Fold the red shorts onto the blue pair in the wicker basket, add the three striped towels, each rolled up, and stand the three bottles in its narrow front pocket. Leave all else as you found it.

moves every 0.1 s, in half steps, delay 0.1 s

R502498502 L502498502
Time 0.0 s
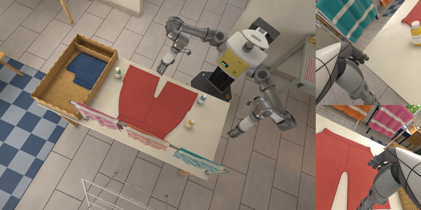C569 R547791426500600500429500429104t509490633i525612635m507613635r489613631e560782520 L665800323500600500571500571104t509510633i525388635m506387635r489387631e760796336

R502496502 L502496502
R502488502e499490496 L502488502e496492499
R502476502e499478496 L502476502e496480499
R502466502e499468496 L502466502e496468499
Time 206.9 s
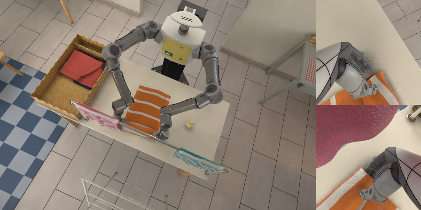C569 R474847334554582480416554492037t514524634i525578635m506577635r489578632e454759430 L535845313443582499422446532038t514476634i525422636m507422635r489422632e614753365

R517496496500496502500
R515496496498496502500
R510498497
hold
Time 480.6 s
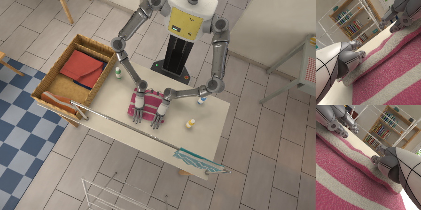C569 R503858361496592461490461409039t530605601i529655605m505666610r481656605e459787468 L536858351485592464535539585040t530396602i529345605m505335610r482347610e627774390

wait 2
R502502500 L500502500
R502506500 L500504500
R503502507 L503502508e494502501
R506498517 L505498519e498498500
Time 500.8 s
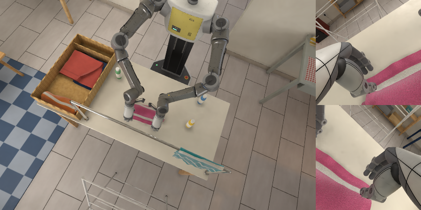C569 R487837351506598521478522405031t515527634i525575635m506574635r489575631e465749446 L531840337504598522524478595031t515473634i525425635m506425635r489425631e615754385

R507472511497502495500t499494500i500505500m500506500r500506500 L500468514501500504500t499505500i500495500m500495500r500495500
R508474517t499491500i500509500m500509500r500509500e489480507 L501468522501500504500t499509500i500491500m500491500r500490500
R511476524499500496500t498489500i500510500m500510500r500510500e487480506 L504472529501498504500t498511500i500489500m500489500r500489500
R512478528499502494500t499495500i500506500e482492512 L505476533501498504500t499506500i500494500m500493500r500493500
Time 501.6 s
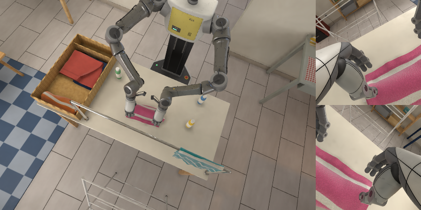C569 R491828359512597519477521405052t513517634i525585635m507585635r489585631e456742452 L532829348498597523524478595049t513482634i525416635m507416635r489416631e624748383

R512494532503500496500t498490500i500510500m500510500r500510500 L507492535504498503500t498511500i500489500m500489500r500489500
R514494532503500496500t498489500i500511500m500511500r500511500 L507492537504500503500t498511500i500489500m500489500r500489500
R512496530503500496500t499492500i500508500m500508500r500508500 L507494533504500501500t499509500i500491500m500491500r500491500
R509498523t499495500 L506496527504500501500r500495500
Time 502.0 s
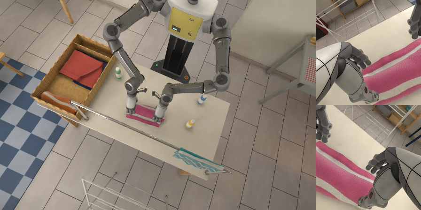C569 R494827365515597520478523405077t511504634i525598636m507598636r489598631e452742455 L533828355496597525524477594076t511495634i525403636m507403636r489402631e627748383

R506498515 L503498519
R503498507
hold
R502498502
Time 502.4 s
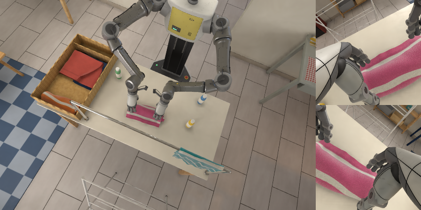C569 R495827368515597521478524405083t510501634i525600635m507600635r489601631e452742456 L533828358496596526524475594083t511499634i525399635m507399635r489399631e628748383

Rt500499500i500501500m500501500r500501500 Lt500501500i500499500m500499500r500499500
R502502502t499496500i500505500m500505500r500505500 L502502502t499505500i500495500m500495500r500495500
R502510502498500500500t499493500i500508500m500508500r500508500 L501510504498500500500t499508500i500492500m500492500r500492500
R502520502494500501500t499491500i500509500m500510500r500509500 L501518506494502501500t499509499i500491500m500491500r500491500
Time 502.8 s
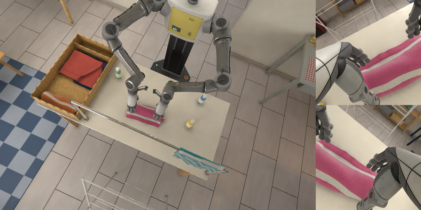C569 R495828368515597520478523405092t510497634i525606636m507605636r489606631e452743456 L533829358496596526524476594093t510504634i525394636m507395636r489394632e628749383

R501528504492500501500r500506500 L501526506492502503500r500494500
R503532505492500501500 L503530507492502503500m500497500e499524504
R504532503492498501500r500501500 L503530507490502503500e497522504
R503530505492498503500t500499500 L503530505490502503500
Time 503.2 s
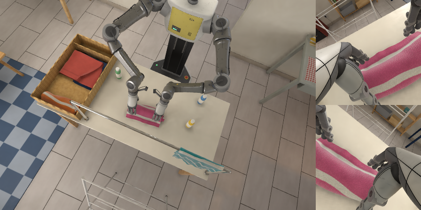C569 R495835368514598515478518404104t509491633i525611635m507612636r489612631e451749458 L534835359495598519526483595104t509509633i525389635m507389636r488388632e628753384

R503530505492500503500 L503530505492502503500
R501530504492500501500e504528503 L503530505493500503500
R502528502494500501500 L501530504494500501500
R501530504494500501500 L500528502494500501500
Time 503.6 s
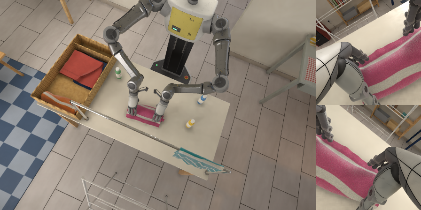C569 R496842368513599509478512403104t509491633i525611635m507612636r489612631e451755459 L534842359494599514527488596104t509509633i525389635m507389636r488388632e629759385

R501528504494500501500 L502526502493500503500
R499524504494500501500 L502522502
R502516502i500501500 L502518502496500501500t500499501i500501501
R502510502498500500500t500503500i500498500m500497500r500498500 L502510502t500497501i500502501r500503500
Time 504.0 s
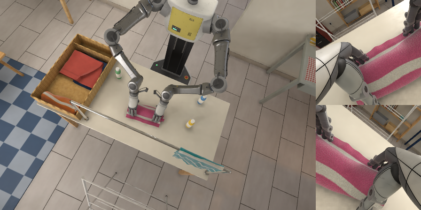C569 R496848368512599506478508403104t509491633i525611635m507612636r489612631e451761461 L534848359492599510527492596104t509509633i525389635m507389636r488388632e629764386

R500504500t500504501i500499500m500499500r500495500 L502504500t500493502i500504501m500501500r500506500
R500502500t500508502i500497501m500497500r500494500 L502502500t500498500i500499500r500501500
Rt500502500i500503499r500499500 L500500500t501497500i500501500m500504500r500502500
Rt500502500i500502499m500495500r500497500 Li500503500m500504500r500504500
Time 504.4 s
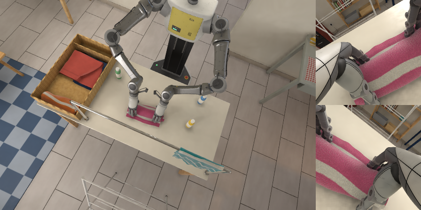C569 R495849368512599505478508403094t510497635i525606637m507609635r489607631e452762461 L534849359492599510527493596098t510505634i525390636m507390636r489391632e629765386

Rt500500499i500501499m500495500r500496500 L500498500t500497500m500504500r500504500
R502498500t500502499i500498499m500495500 Lt501497500i500503500m500505500r500504500
Rt500503499i500497498m500495500r500496500 L500498500i500503500r500504500
R500498500t501503500i500498498m500495500r500495500 Lt500498500i500506500m500505500r500504500
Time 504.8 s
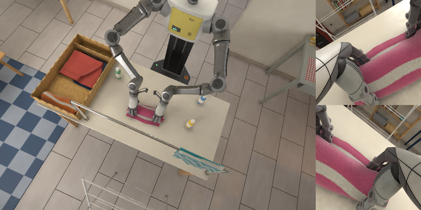C569 R495849367512599505478508403087t510499634i524602638m507603635r489603631e452762461 L534849358492599510527493596089t510501634i525396636m507396635r489397631e629765386

Rt501505500i500510497m500495500r500495500 L500498500t501497500i500503500m500505500r500505500
R502498500t501506500m500495500r500495500 L500498500i500504500m500505500r500505500
R502498500m500495500r500496500 L500498500t501497500m500505500r500505500
R500498500t501505500i500502500m500495500r500495500 Lt501495500i500505500m500505500r500505500
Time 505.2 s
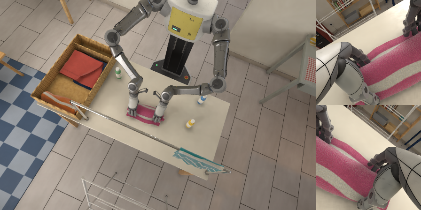C569 R495849367512599505478508403083t511505634i525612635m507597635r489597631e452762460 L533849358492599510527493596080t511497634i525401636m507402635r489403631e628765386

Rt501505500m500495500r500496500 L500500500t501497500i500507500m500505500r500505500
Rt501505500m500495500r500495500 L500500498t501495500i500508500m500505500r500505500
R502498500t501505500m500495500r500496500 Li500502500m500505500r500505500
Rt501504500m500495500r500495500 Lt501494500i500502499m500505500r500505500
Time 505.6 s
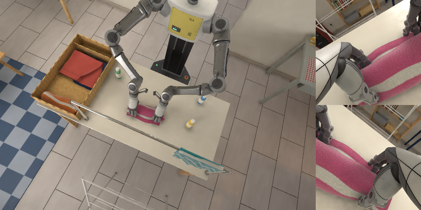C569 R495849367512599505478508403075t512511634i525612635m507591635r489591631e452762460 L533849357492599510527493596068t512492634i525409636m507408636r489409631e628765387

R500498500t501504500m500495500r500496500 L502498500t501497500i500503500m500505500r500504500
R500500500t501504500m500495500r500495500 L500498498t501494500i500503500m500505500r500505500
Rm500495500r500496500 Li500505500m500505500r500504500
R500498500t501503500m500495500r500495500 L500498500t501493500m500505500r500505500
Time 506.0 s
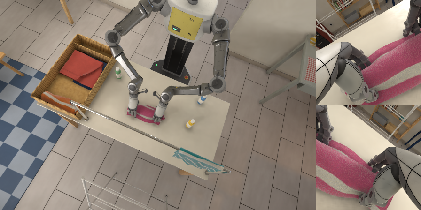C569 R495849366512599505478508403068t513515634i525612635m507585636r489585631e453762460 L533849357492599510527493596057t512487634i525412636m506414636r489415631e628765387

Rt501504500m500495500r500495500 Lt501496500i500505500m500505500r500505500
Rt501507501m500495500r500495500 L502498500t501496500i500505500m500506500r500505500
R500500500t500500501i500499500m500499499r500509500 L500498498t501496500i500505500m500505500r500505500e492496499
Rt500504499i500496501m500498499r500510500 Lt501493500i500506500m500506500r500505500e492496499
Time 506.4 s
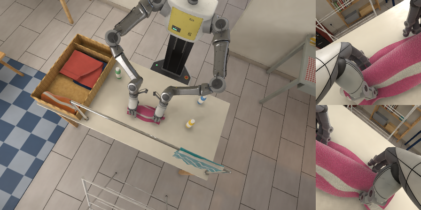C569 R495849366512599505478508403062t513518635i525611635m507581635r489582632e453762460 L533849356492599510527493596047t513482634i525418636m507420636r489420632e628765386

Rt500509498i500493502m500497499r500507500 L500500500t501495500i500506500r500504500
R500498500t501511498i500493502m500496500 L502500500t501495500i500506500m500506500r500505500
Rt500509499m500496500 L502500500t501494500i500507500r500504500
Rt500506499i500496500m500496499r500499500 Lt501491500i500507500m500506500r500506500
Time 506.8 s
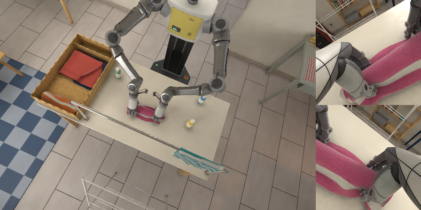C569 R495849366512599505478508403049t515526633i524604637m507579635r489590632e453762460 L533849356492599510527493596037t514479635i525424636m507426636r489426632e627765386

Rt499504499m500496499r500498500 L500500500t501493499i500506499m500505499
R500500500t499504499i500498499m500495499 Lt501496499m500503499r500504500
Rt499504500i500499500r500498500 L502500500t501491498i499506499m500504499r500506500
R502498502t499504500i500498500r500498500 Lt501487498i499507499m500504499
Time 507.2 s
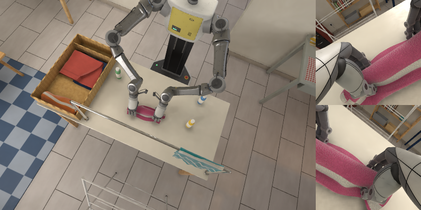C569 R495849365512599505478508403044t515528633i524600637m507577635r489588632e453762459 L533849355492599510527493596031t514476634i525429635m507429635r489431632e627765386

Rt499504500m499496500r500498500 Lt501485497i499507498m500504499
Rt500505499m499495499r500498500 Lt501488497i499506498m500503499r500503499
Rt500505499i500499499r500498500 Lt501490498m500503499r500504499
Rt500505499i500498500m500495499r500498500 Lt500491498
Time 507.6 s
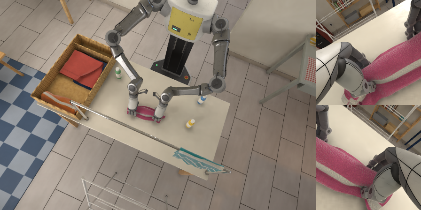C569 R495849365512599505478508403039t516531632i524598636m506574635r489585632e453762460 L533849355492599510527493596021t515470633i524433635m507432635r489434632e627765386

Rt499504499m500495499r500498500 Lt500491498i500505499
Rt499504499i500498500m500495499r500498500 Lt501490498
Rt499504499 Lt501490498
Rt499503499 Lt501490498i499505499m500503500
R500500500t499504499m500495499r500499500 Lt501491498r500503500
Rt499504500i500499500 Lt500492498
R502498500t499504500r500499500 Lt500493499i500504500r500504499
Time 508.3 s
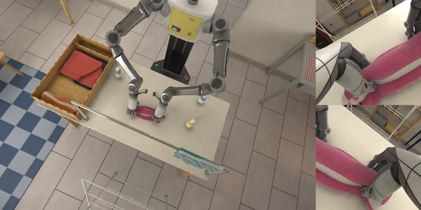C569 R495849365512599505479508403035t516532633i524595636m507572635r489582632e453762459 L533849355492599510527493596021t515470634i524434635m507433635r489435632e627765386

Rt500504500r500499500 Lt500495499i500503499
Rt500505499i500498500m500495499r500498500 Li500502500m500501500
Rt500505499m500494499 Lt500496500
R502496502t500506499r500498500 L502500502t501492499i500504499m500502500r500503500
R502492502498502500500t500506499 L502494502t501488497i499507498m500504499
R502484502t500506498i500499499m500494498r500498500 L502486502t501486497i499508498r500504500
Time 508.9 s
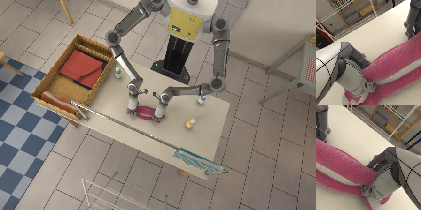C569 R495849365512599505478507403033t516533633i524593636m507572636r489580632e453762460 L533849355492599510527493596021t515471634i525434635m507434635r489436632e627764386

R502474502498504502500t500506498i500498499m500493498 L502476502498502502500t501486497
R502466502t500506499r500498500 L502468502t501487497m500503499
R503462505498504502500t500506499i500499500m499493498e497476495 L502462502498502500500t501487497m500504499
R501456506496504501500t500507499i500499500m499493498r500498500 L500456502496502501500t501488497r500504499
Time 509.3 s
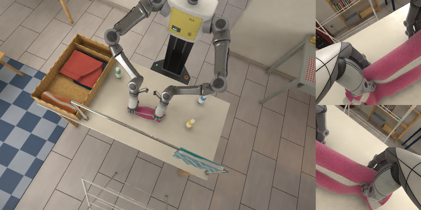C569 R495842365512599503475505403030t516535633i524591635m507570636r489578632e451758460 L533842355492599508528494596018t515470634i525436635m507435635r489437633e629761385

R501450508493504503500t500507498i500498500m499492498 L500452500493502503500t501488497e505470493
R503444508492504503500t500507498m500492498r500498500 L502446500492504503500t501489498e507468493
R503440508492504503500t500507498i500498500 L502438502492504503500t501490498i500504499m499502499
R503434508490506503500t500507498m500492497 L502432502492504503500t501491498
